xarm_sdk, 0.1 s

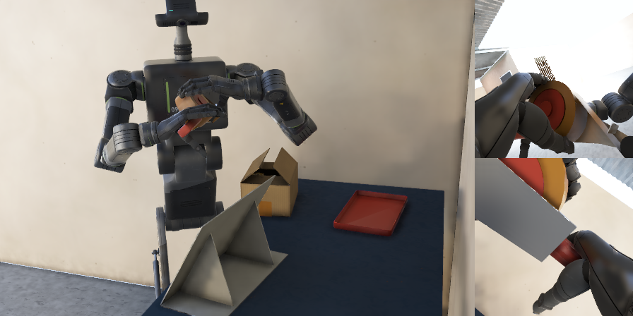R 592 26 1217, 21 86 -46, 0 47 88, 96, tips 15 -12 123, 21 104 125, 4 107 125, -12 107 122, -28 104 102. L 461 4 1269, -21 -72 -66, -8 68 -72, 96, tips 16 10 123, 21 -109 121, 4 -108 125, -13 -105 121, -28 -102 103. Base. Camera 2001 -124 1592, -94 14 -30, 16 99 -4
right.set_servo_cartesian([591.6, 25.8, 1217.0, 117.2, 5.7, 169.0])
right.set_gripper_position(850)
right.move_thumb(15.3, -12.0, 123.1)
right.move_index(21.0, 103.8, 124.9)
right.move_middle(4.2, 106.7, 124.9)
right.move_ring(-12.2, 107.2, 121.9)
right.move_little(-27.9, 104.5, 102.1)
left.set_servo_cartesian([461.2, 3.5, 1268.7, -132.3, -11.8, 174.1])
left.set_gripper_position(850)
left.move_thumb(15.5, 9.7, 123.1)
left.move_index(20.9, -108.7, 121.3)
left.move_middle(3.8, -107.7, 125.1)
left.move_ring(-13.2, -105.2, 121.5)
left.move_little(-27.7, -102.0, 103.5)
base.move(0.0, 0.0, 0.0)

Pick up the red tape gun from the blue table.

right.set_servo_cartesian([591.2, 25.3, 1216.8, 117.1, 5.7, 169.0])
right.set_gripper_position(759)
right.move_thumb(63.3, 27.0, 120.1)
right.move_index(23.0, 122.8, 115.9)
right.move_middle(4.2, 119.7, 122.9)
right.move_ring(-13.2, 114.2, 118.9)
right.move_little(-28.9, 106.5, 101.1)
left.set_servo_cartesian([461.1, 3.8, 1269.8, -132.2, -11.6, 174.1])
left.set_gripper_position(778)
left.move_thumb(11.4, -14.5, 125.2)
left.move_index(19.8, -86.6, 126.2)
left.move_middle(4.5, -87.0, 126.1)
left.move_ring(-11.4, -94.6, 123.4)
left.move_little(-28.1, -102.2, 103.7)
